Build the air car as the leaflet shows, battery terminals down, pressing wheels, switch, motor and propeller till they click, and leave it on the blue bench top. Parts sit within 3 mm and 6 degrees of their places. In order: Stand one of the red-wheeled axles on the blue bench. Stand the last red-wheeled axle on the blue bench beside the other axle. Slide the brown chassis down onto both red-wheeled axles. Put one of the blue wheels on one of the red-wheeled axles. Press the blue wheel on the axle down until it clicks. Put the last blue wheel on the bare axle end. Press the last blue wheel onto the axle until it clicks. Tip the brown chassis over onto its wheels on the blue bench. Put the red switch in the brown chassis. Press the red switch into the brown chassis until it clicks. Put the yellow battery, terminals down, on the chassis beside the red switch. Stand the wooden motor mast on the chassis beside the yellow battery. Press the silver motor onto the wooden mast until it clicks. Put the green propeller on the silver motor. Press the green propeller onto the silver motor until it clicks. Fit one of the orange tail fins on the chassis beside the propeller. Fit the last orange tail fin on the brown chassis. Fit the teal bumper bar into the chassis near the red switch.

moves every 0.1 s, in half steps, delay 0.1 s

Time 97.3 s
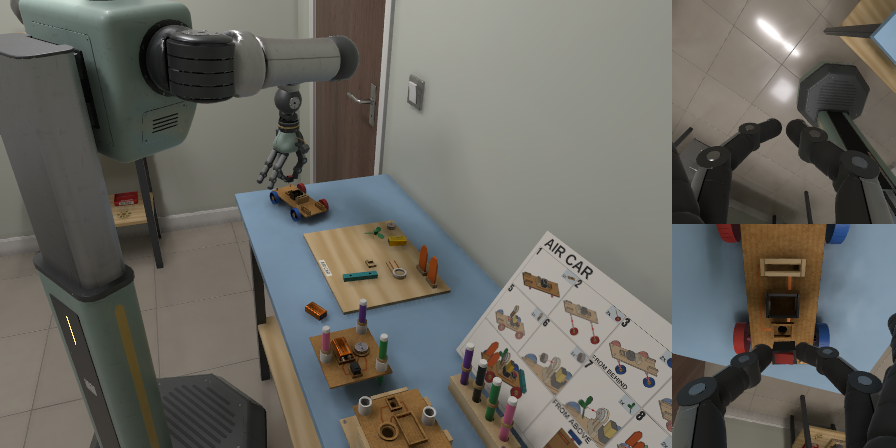C531 R471663591500600500422500437017t500482645i523587641m500516646r477593637e504563530 L362587623500600499580500440003t500511645i523399631m500491646r477399631e305494578

R491524509503508501500
R503516496
hold
hold
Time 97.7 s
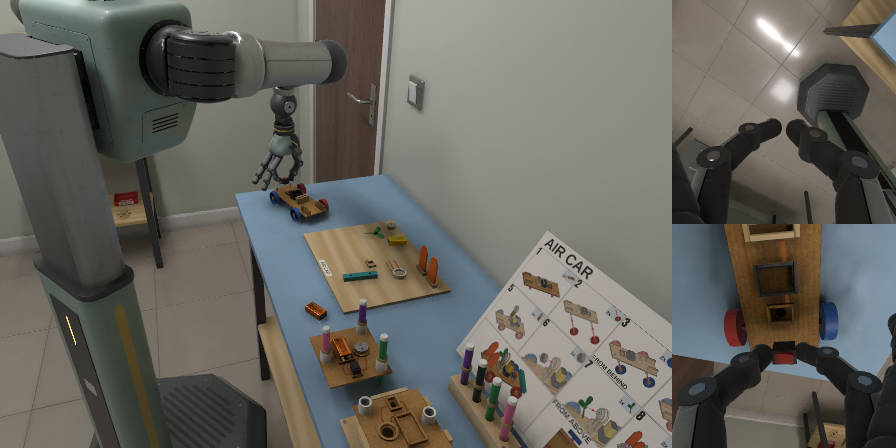C531 R468667594500600500419500442017t500482645i523587641m500516646r477593637e498566534 L362587623500600500580500440003t500511645i523399631m500491646r477399631e305493578

hold
R503498494
R508498489
R510498485500500500500
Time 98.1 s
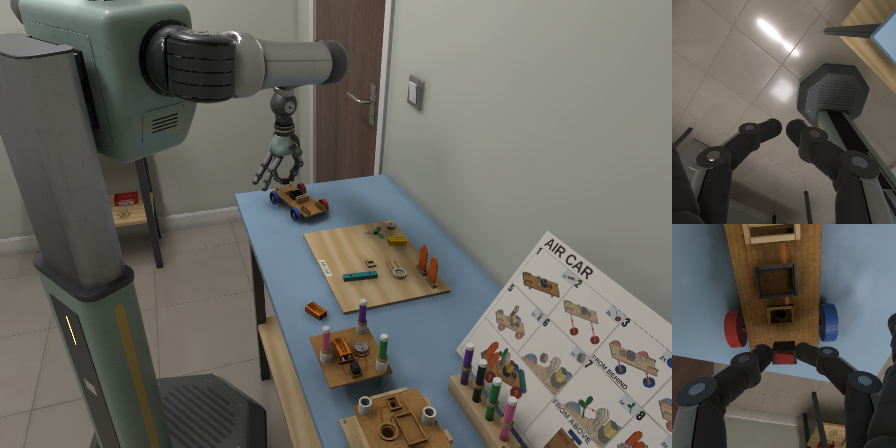C531 R469667594500600500419500442017t500482645i523587641m500516646r477593637e499566533 L362587623500600499580500440003t500511645i523399631m500491646r477399631e305494578

R508498486
R506498490
hold
hold
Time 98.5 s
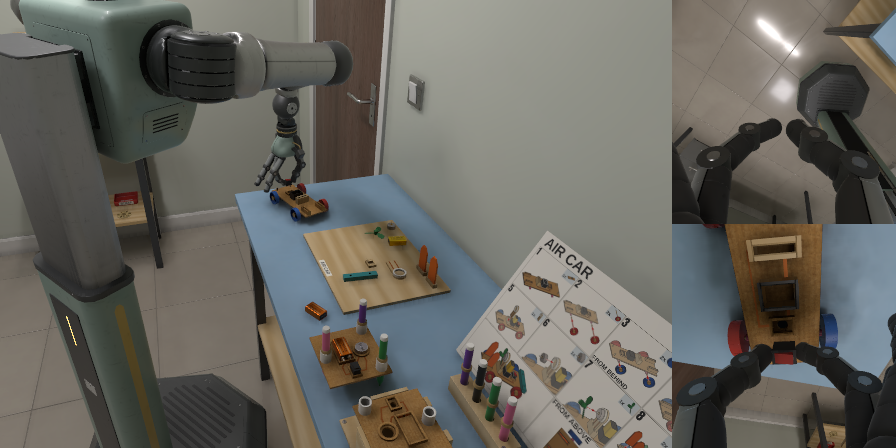C531 R470667592500600500419500442017t500482645i523587641m500516646r477593637e500566532 L362587623500600499580500440003t500511645i523399631m500491646r477399631e305494578

hold
R505504493
R509508488503500501500
R510512485504498500500
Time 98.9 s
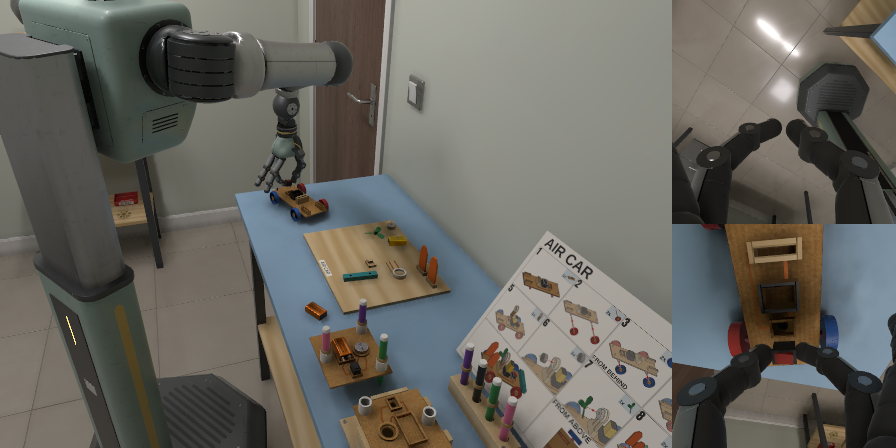C531 R471668591500600500419500442017t500482645i523587641m500516646r477593637e501566532 L362587623500600499580500440003t500511645i523399631m500491646r477399631e305494578

R508512486504498500500
R506512490
R503510496
R501508497
